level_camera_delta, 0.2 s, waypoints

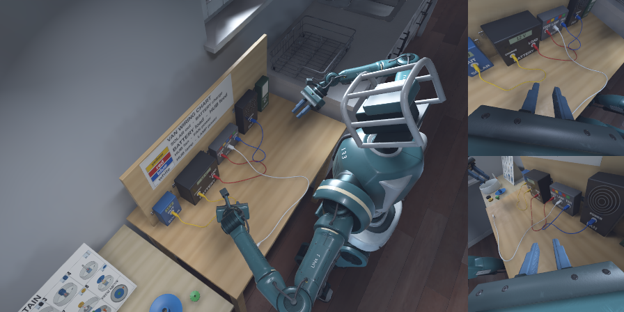R 208 1110 1015, -72 57 -39, -45 4 89, 28. L -85 1095 553, -6 74 67, 100 0 9, 28. Base. Camera 1314, -6 81 58, 100 7 0

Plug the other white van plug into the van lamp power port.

R458503468493493511500 L500500500 B500500500
